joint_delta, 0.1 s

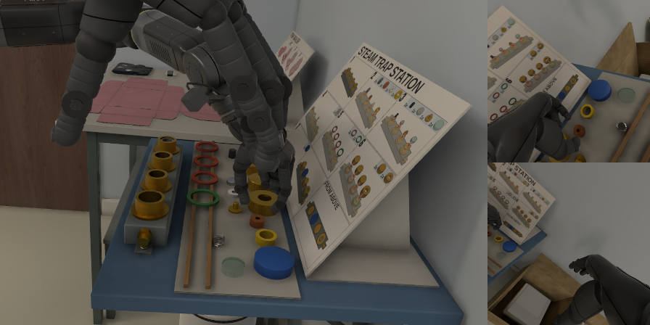R joints 106 60 -55 99 -101 104 -146, 472 -340 283, 0 0 -100, 100 0 0, 96, tips 15 -12 123, 21 106 124, 4 106 125, -13 107 122, -28 104 102. L joints 102 17 -98 76 76 -55 39, 615 -5 48, 0 0 -100, -89 45 0, 20, tips 15 -22 124, 15 -72 125, 7 -43 74, -10 -40 66, -21 -39 59. Torso joints 247. Base. Camera 478 -603 386, 15 90 -41, 99 -12 11

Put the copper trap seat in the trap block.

L495500498500495504503499t500500500i500500500m500500500r500500500l500500500 B500500500
